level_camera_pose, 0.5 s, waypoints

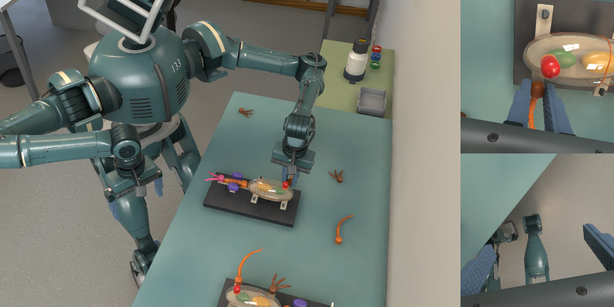R -226 847 673, -1 100 0, -79 -1 -61, 110. L 177 934 825, 0 100 0, -91 0 41, 17. Base. Camera 1014, 0 71 71, 100 -1 0
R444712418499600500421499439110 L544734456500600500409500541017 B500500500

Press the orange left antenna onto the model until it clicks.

L544739457500600500409500541008
